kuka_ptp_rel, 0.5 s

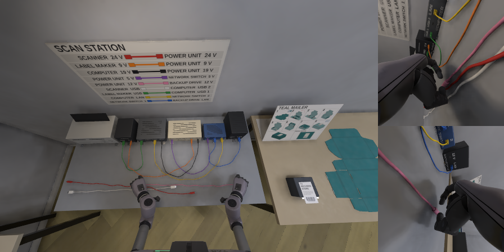R joints -36 2 78 -98 -35 80, 212 -349 19, 4 -64 -76, 99 -9 13, 10, tips 15 29 108, 22 64 109, 5 43 74, -11 40 66, -27 37 59. L joints -35 0 77 -97 -39 80, 204 344 14, -1 64 -77, -97 -18 -14, 10, tips 16 -29 108, 22 -64 110, 5 -43 74, -11 -40 66, -27 -38 60. Torso joints 604. Base. Head 0 66. Camera 219 0 934, 41 0 -91, 0 -100 0

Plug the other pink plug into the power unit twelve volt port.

R: PTP_REL {A1 1.43, A2 0.88, A3 -3.88, A4 -3.92, A5 0.55, A6 4.74}
L: PTP_REL {A1 2.36, A2 -0.02, A3 -2.05, A4 0.38, A5 0.01, A6 -0.52}
L: GRIP(6.8)
L: SET_thumb({thumb_x 0.7, thumb_y -3.6, thumb_z -0.5})
L: SET_index({index_x 0.3, index_y 3.3, index_z -0.2})
